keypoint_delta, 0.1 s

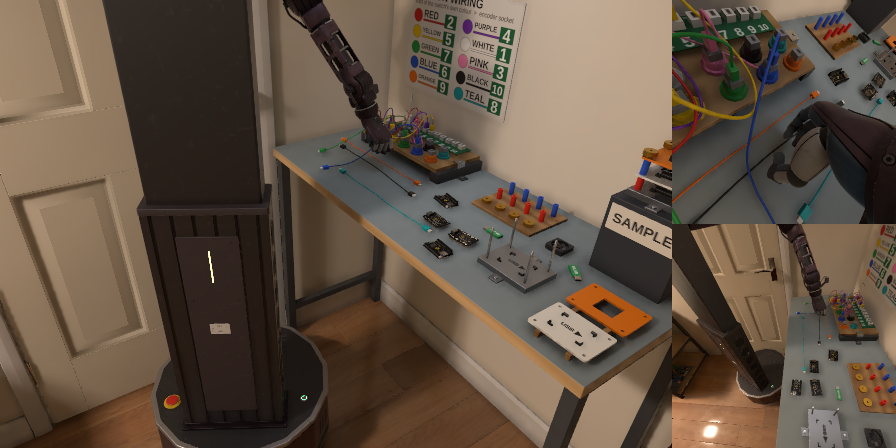R 120 594 1354, -14 93 34, 76 32 -57, 12, tips 15 22 90, 15 56 91, 5 37 62, -8 34 56, -18 33 50. Base. Camera 1446, 0 53 85, 100 -1 0

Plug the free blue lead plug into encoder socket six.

R486499513483503481485505470t500500500i500500500m500500500r500500500l500500499 B500500500
